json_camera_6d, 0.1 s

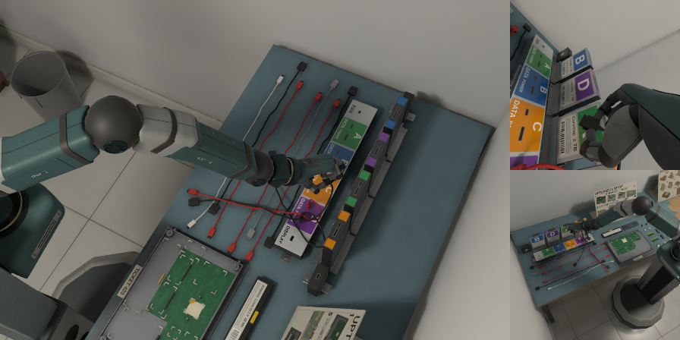R 185 34 1408, 46 54 71, 82 -57 -9, 9, tips 18 30 107, 18 62 108, 6 45 63. Base. Camera 1431, -7 -44 -89
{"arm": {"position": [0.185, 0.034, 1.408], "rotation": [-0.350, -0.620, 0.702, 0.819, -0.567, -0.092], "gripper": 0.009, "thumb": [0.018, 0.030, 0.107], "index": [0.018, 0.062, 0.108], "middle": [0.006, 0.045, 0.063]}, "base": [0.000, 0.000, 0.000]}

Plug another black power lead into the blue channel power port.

{"arm": {"position": [0.184, 0.034, 1.407], "rotation": [-0.350, -0.619, 0.703, 0.815, -0.572, -0.098], "gripper": 0.000, "thumb": [0.018, 0.040, 0.103], "index": [0.020, 0.051, 0.103], "middle": [0.006, 0.045, 0.064]}, "base": [0.022, 0.000, 0.000]}
